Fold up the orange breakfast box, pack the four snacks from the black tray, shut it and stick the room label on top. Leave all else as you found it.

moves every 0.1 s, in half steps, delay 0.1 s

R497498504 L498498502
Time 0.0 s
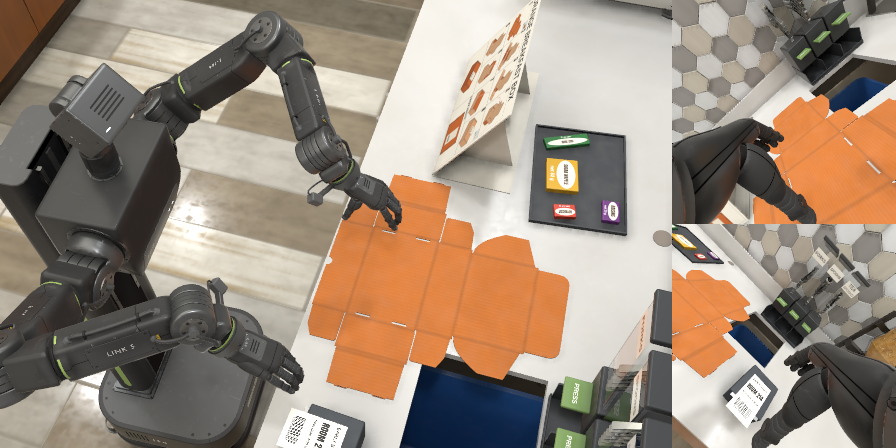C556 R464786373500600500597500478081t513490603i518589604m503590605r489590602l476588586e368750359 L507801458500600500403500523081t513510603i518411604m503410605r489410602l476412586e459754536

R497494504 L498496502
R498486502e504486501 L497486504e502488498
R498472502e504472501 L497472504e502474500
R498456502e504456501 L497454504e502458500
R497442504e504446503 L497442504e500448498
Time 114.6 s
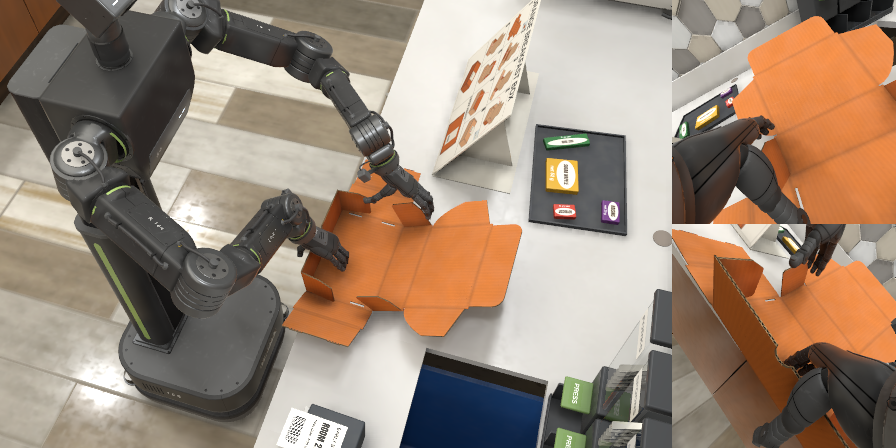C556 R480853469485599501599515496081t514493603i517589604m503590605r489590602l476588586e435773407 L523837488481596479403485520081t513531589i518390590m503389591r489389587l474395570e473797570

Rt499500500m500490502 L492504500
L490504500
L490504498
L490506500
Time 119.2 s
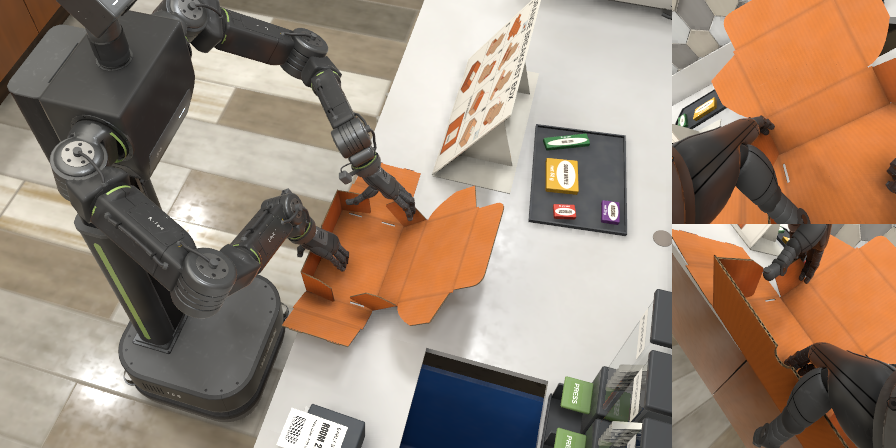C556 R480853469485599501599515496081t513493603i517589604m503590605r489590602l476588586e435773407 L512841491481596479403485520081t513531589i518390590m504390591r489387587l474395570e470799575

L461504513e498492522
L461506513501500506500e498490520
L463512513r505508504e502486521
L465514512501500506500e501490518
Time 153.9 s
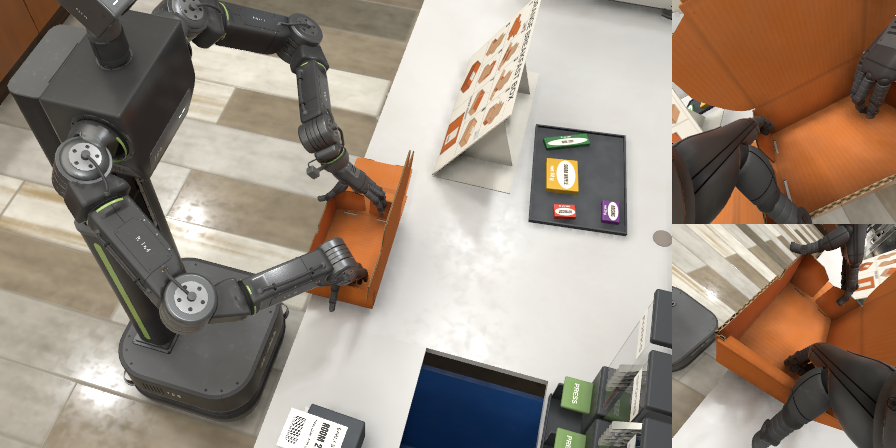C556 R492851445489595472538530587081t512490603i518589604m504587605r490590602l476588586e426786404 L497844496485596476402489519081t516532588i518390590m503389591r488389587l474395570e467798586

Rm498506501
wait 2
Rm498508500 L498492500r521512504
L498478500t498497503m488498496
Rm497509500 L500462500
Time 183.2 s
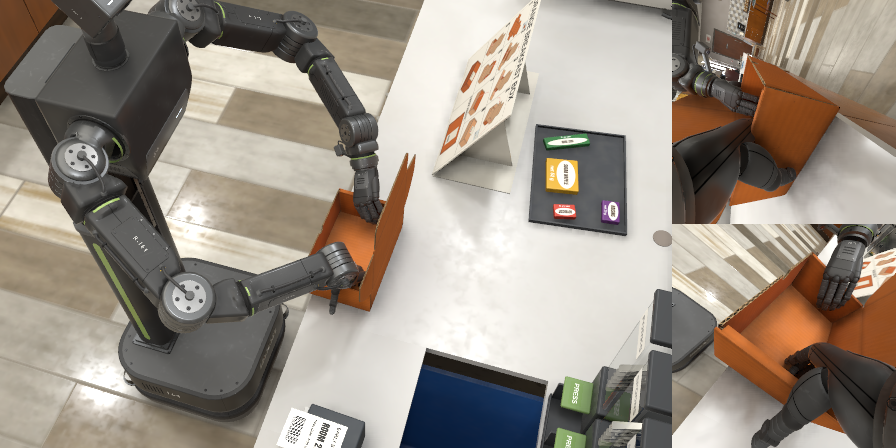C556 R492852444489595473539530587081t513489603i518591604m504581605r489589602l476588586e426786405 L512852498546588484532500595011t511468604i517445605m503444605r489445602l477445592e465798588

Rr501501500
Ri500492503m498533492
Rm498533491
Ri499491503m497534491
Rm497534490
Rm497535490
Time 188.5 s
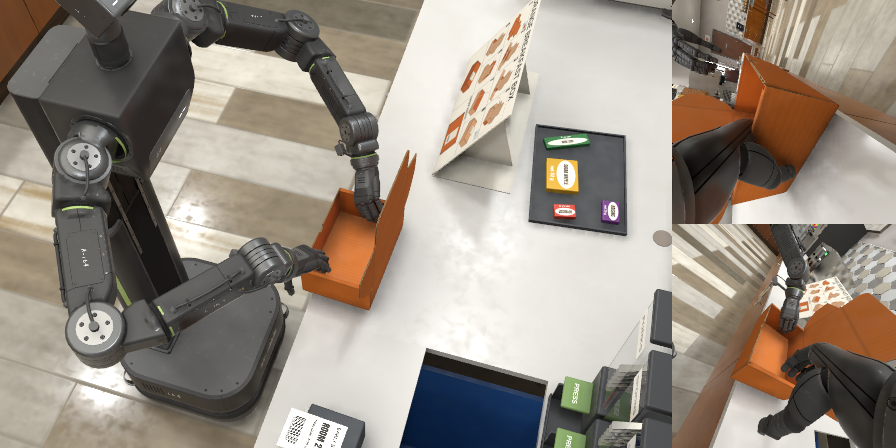C556 R473821437507600493561501579062t513502605i518576605m504577605r490577602l477578591e394772383 L513852498547587484533500595006t513465604i518447604m503446605r490446602l477447592e465798589

Li500507498r500502499
hold
R500502502
Li499506498r500501500
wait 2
R478490490510510490500 L499502494t500485493
R459480480518518481500 L499500484
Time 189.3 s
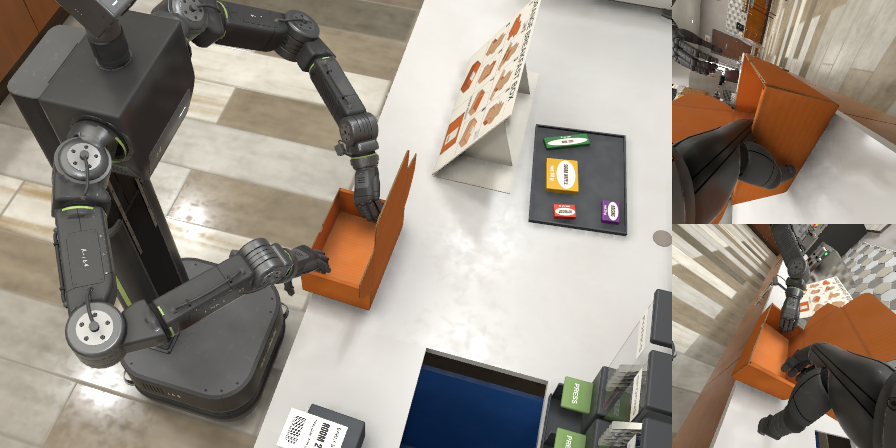C556 R473821437507600493561501579062t513502605i518576605m504577605r490577602l477578591e393771382 L512852498547587484533500595005t513465604i517447604m503447604r490446602l477447592e465798589

R440472470526524472500 L496498465
R435470467528526471500 L496498446498498498500r500502499
R435470467530526469500 L493498428
R435470467530526471500 L494498415498496498500
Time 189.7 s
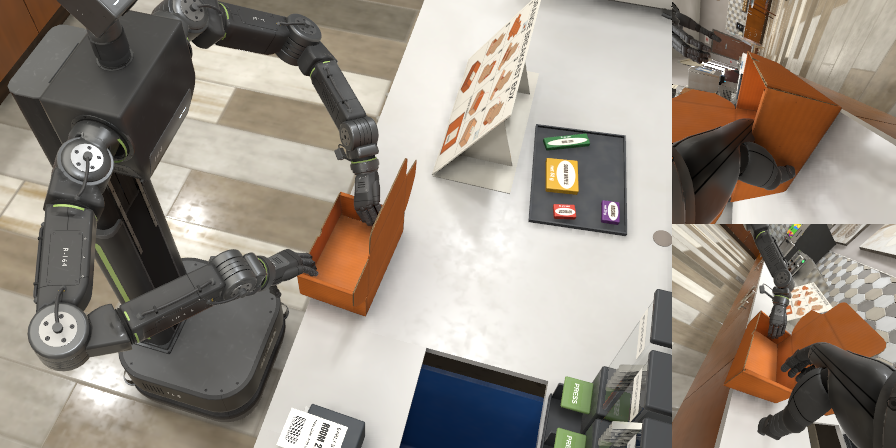C556 R465817433521598505570481569062t513502605i518576605m504577605r490577602l477578591e373765380 L512852492547587484532500595005t512465604i517448604m503446605r489446602l477446592e467800583

R437470470530526471500 L491498407
R438470472530524471500 L492498403
R444474473527524475500 L491498409496498497500t502485493r500501500
R453478471523524478500 L491498417498496498500
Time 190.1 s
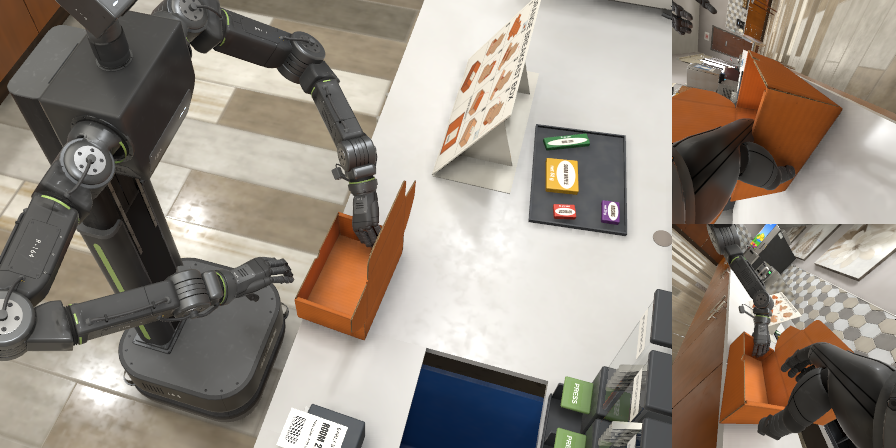C556 R455811428539591518573458555062t513502605i518576605m504577605r490577602l477578591e355755383 L511852477547587485531500595005t512465604i517448604m503446605r489446602l477446592e469803570

R457482471520524479500 L492498423
R452478475523524476500 L493498419r500502499
R447476478528524473500e380596577 L492498415498498498500
R459480488523518478500e410584566 L491496417
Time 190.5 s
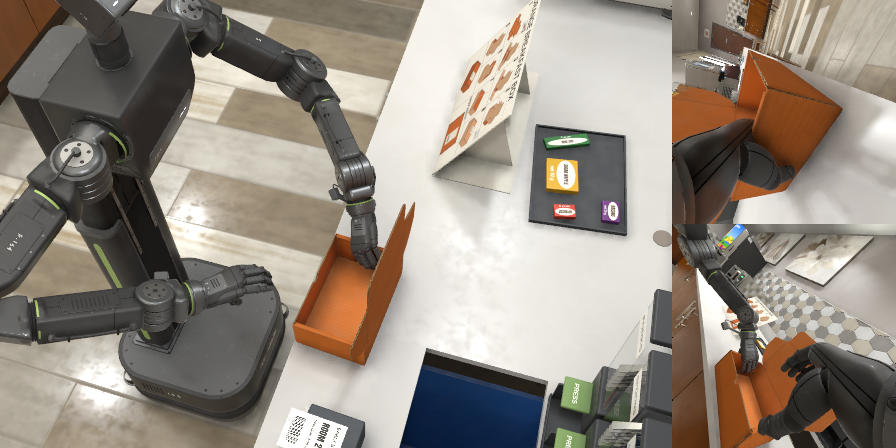C556 R449808423550584520574446541062t513502605i518576605m504577605r490577602l477578591e343758388 L510852465547587486530500595005t512465603i517448604m503446605r489446602l477446592e469804560

Re451558542 L491496427498498498500
L494498444
L497500461
L498498477498498498500
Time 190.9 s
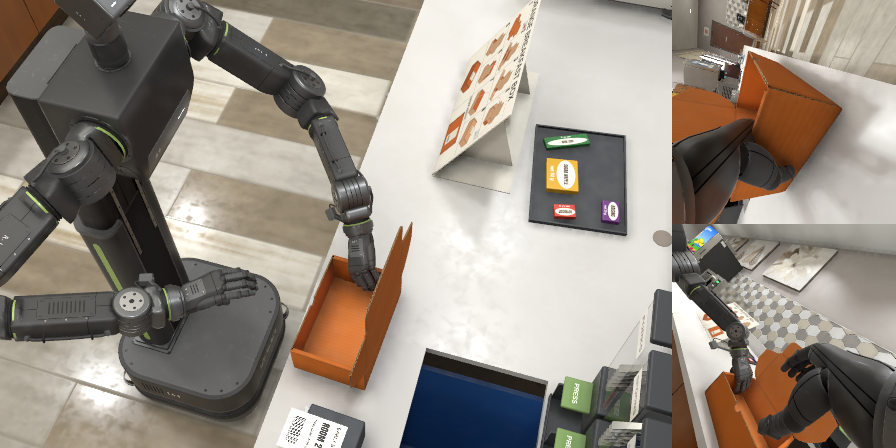C556 R444806422560576524571435529062t513502605i518576605m504577605r490577602l477578591e331769396 L509852451548587486529500596005t512465603i517448604m503446604r489446602l477446592e469804547

hold
hold
hold
hold
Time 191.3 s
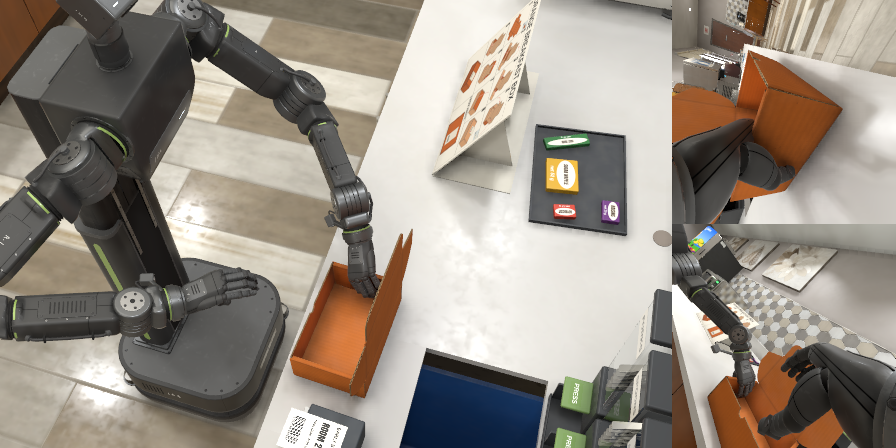C556 R444806422560576524571435529062t513502605i518576605m504577605r490577602l477578591e331769396 L509851449548586486528500596005t512465603i517448604m503446604r489446602l477446592e469804545

hold
Lr500501500
hold
R497498504 L499498506
R497498506
L499498506498500500500
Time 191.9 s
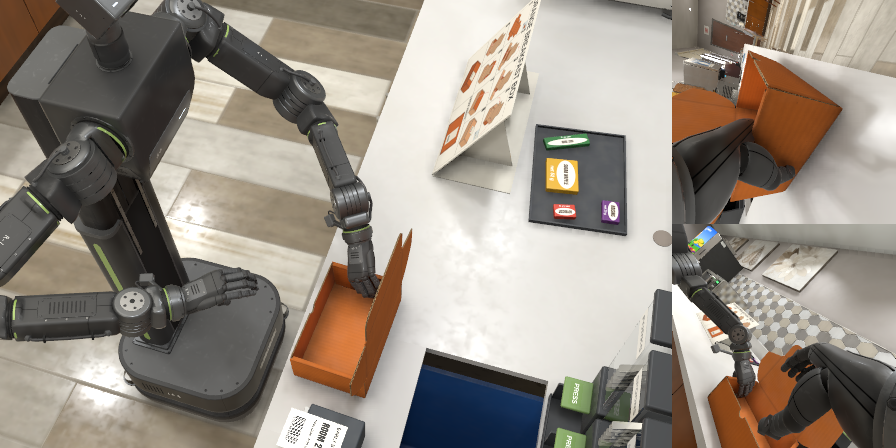C556 R444806422560576524571436529062t513502605i518576605m504577605r490577602l477578591e331769396 L509851449548586486528500596005t512465603i517448604m503446604r489446602l477446592e469804546

hold
L499498504
hold
Lr501502500
R500498502 Lt501490496i500503499m500502499r500501500
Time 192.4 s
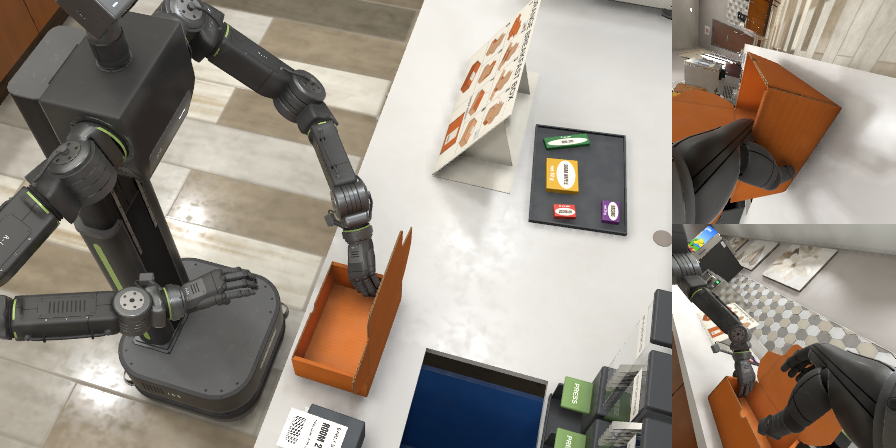C556 R444806422560576524571436529062t513502605i518576605m504577605r490577602l477578591e331769396 L509851450548586486528500596005t512465603i517448604m503446604r489446602l477446592e469804546

L500502502t500498499i500501500m500501500l500501500
Lt500501500i500499500m500499500r500499500l500499500
Lt500501500i500498500m500498500r500498500l500498500
Lt500501500i500498500m500497500r500497500l500497500
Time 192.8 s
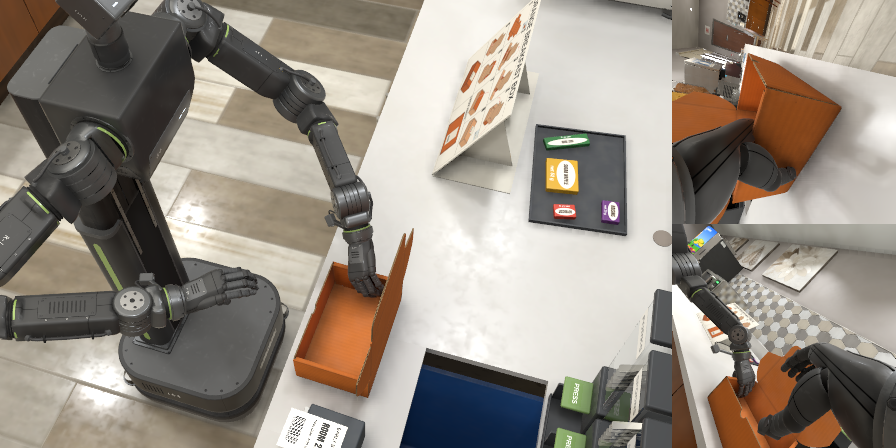C556 R444805422560576524571436529062t513502605i518576605m504577605r490577602l477578591e331769396 L509851449548586486528500596009t512468604i517447604m503446605r489445602l477446592e469804546

L497500504t500502500i500497500m500497500r500496500l500497500
L497496504t500510500i500493500m500493500r500493500l500493500
L497480504t500518500i500487500m500488500r500489500l500489500
L495460505t500521501i500482501m500484501r500485500l500485500
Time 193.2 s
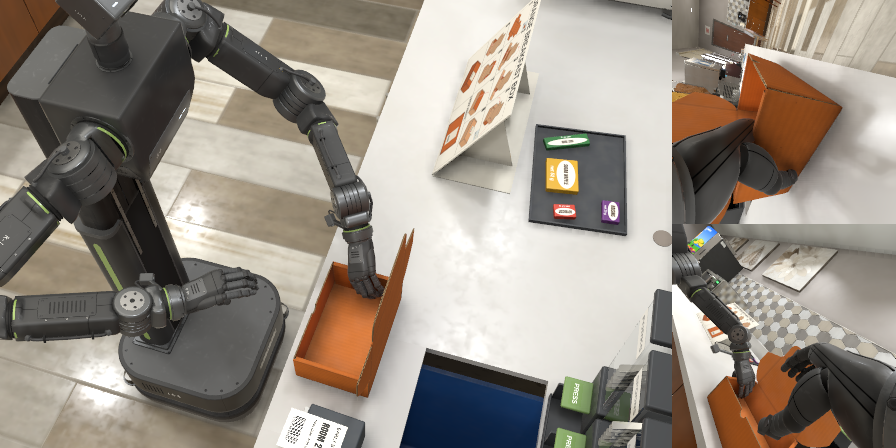C556 R444806422560576524571436529062t513502605i518576605m504577605r490577602l477578591e331769396 L509851450548586486528500596020t512473604i517441604m503440605r489439602l477440592e469804546

L492436509t500521501i500481501m500482501r500484500l500487499
R497498504 L489420516t501519500i500484501m500482500r500484500l500487497
L490406533t501519499i500486499m500484500r500486500l500488496
L493402550498496502500t501514498i500491498l500490496
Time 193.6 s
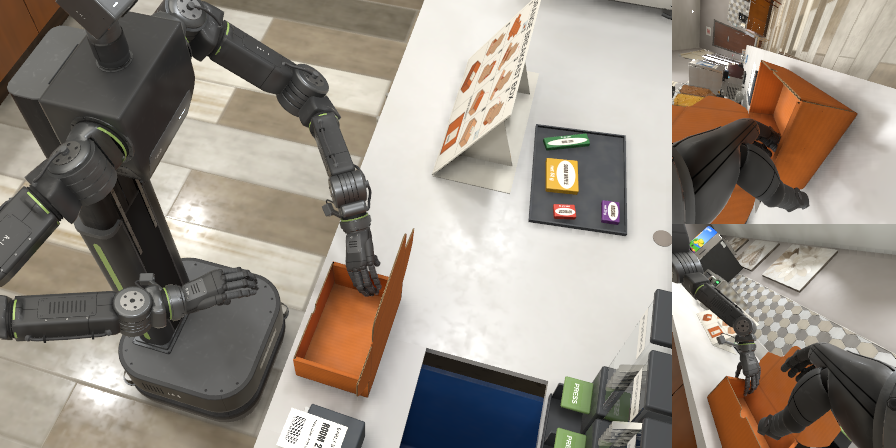C556 R444805422560576524571435529062t513502605i518576605m504577605r490577602l477578591e331769396 L508839452549586485528500596074t513502605i517415606m503415606r489417603l477420590e471801550

L502408574495488505500r500493500l500493496
L511426581493482507500t500503499l499496498
L511454561493486507500l499497498
L506478534
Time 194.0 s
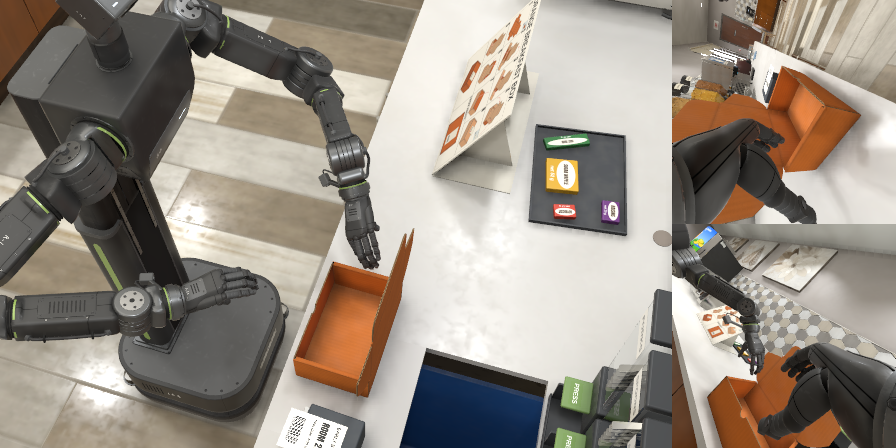C556 R444805422560576524571435529062t513502605i518576605m504577605r490577602l477578591e331769396 L509827462548587486522504598081t513510603i517414605m503411606r489410603l477414587e473799559

hold
hold
hold
L499498506500496500500
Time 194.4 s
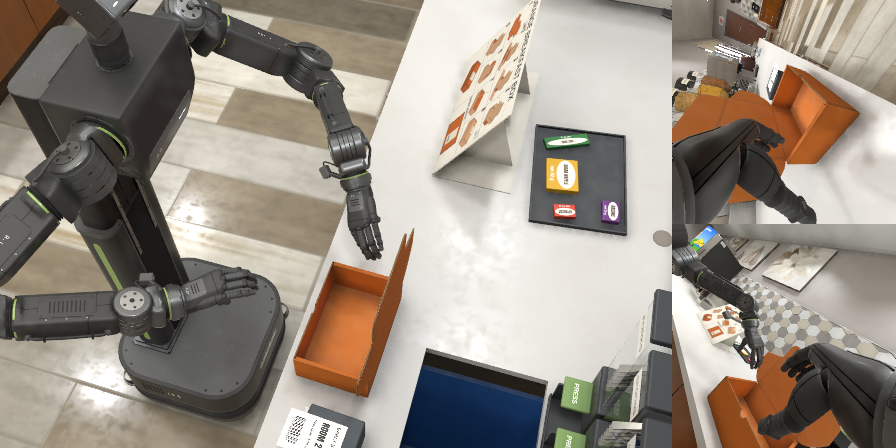C556 R444805422560576524571436529062t513502605i518576605m504577605r490577602l477578591e331769396 L509826464547587486520505598081t513510603i517414605m503411606r489410603l477415587e473798563

L507496526493486505500
L517496548488472510500
L525496562483464515500
L528498566481458517500
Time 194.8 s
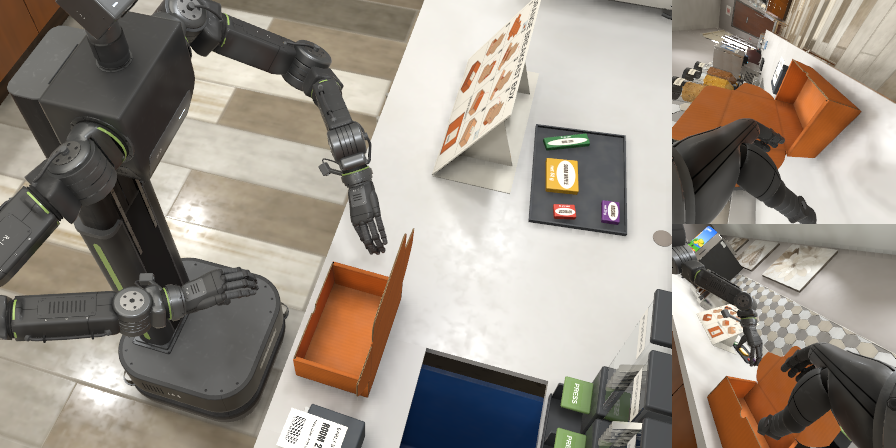C556 R444805422560576524571436529062t513502605i518576605m504577605r490577602l477578591e331769396 L511825470544589487508511599081t513510603i517414605m503411606r489410603l477414587e471800568

L530500567479458516500
L532502565479458514500
L540504556479458514500
L552508548479458516500
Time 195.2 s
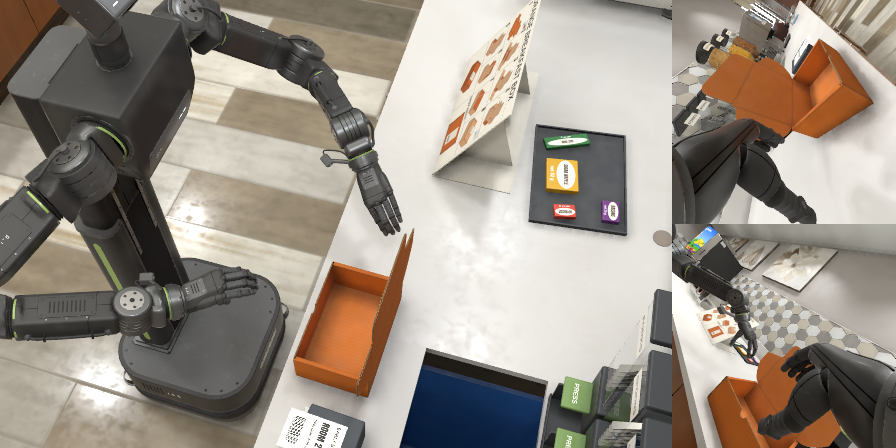C556 R444805422560576524571436529062t513502605i518576605m504577605r490577602l477578591e331769396 L517825480539591486482523596081t513510603i517414605m503411606r489410603l477414587e467803575

L573514534481456517500
L591520523481456517500
L604522511481456515500
L611524507479456514500
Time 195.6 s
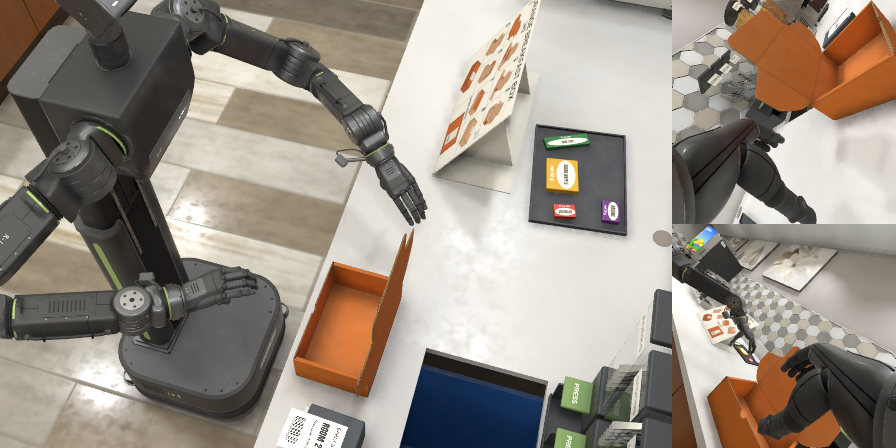C556 R444805422560576524571436529062t513502605i518576605m504577605r490577602l477578591e331769396 L530829484533593484457530585081t513510603i517414605m503411606r489410603l477414587e466805572

L613524503479458514500
L616526501479458514500
L616524501479456514500
L609524502481458513500
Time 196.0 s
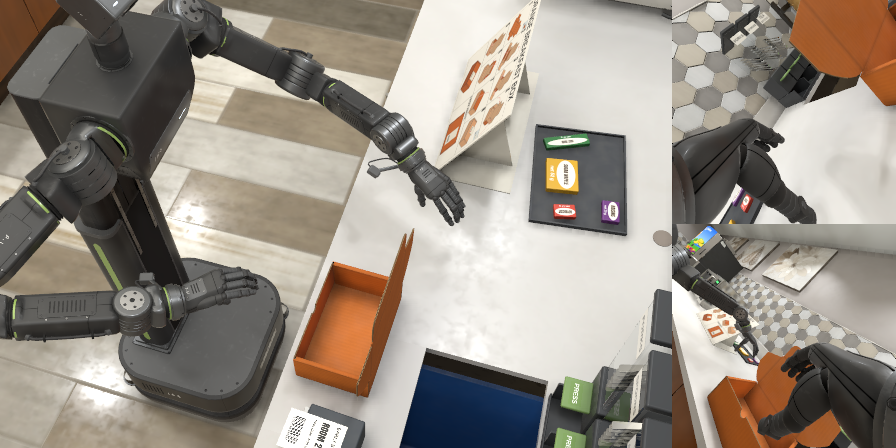C556 R444805422560576524571436529062t513502605i518576605m504577605r490577602l477578591e331769396 L550833484528594481435534568081t513510603i517414605m503411606r489410603l477413586e469804561

L577516502486470508500
L540508502493484503500
hold
hold
